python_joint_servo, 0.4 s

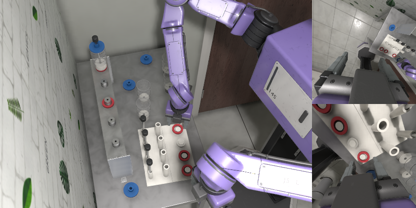R joints 115 51 26 127 -92 -54 38, 347 -246 818, 0 0 -100, 77 -64 0, 54. L joints 147 26 46 93 -12 -97 72, 494 143 1184, 0 0 -100, 0 -100 0, 94. Torso joints 794. Base. Camera 719 317 2020, -24 -48 -85, -90 44 0
right.servo_j([1.999, 0.889, 0.454, 2.225, -1.610, -0.939, 0.666])
right.gripper.move(0.054)
left.servo_j([2.563, 0.457, 0.801, 1.629, -0.205, -1.693, 1.259])
left.gripper.move(0.094)
torso.move(0.794)
base.move(0.000, 0.000, 0.000)

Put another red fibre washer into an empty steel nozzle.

right.servo_j([1.967, 0.877, 0.458, 2.211, -1.644, -0.918, 0.698])
left.servo_j([2.563, 0.457, 0.801, 1.628, -0.204, -1.693, 1.258])
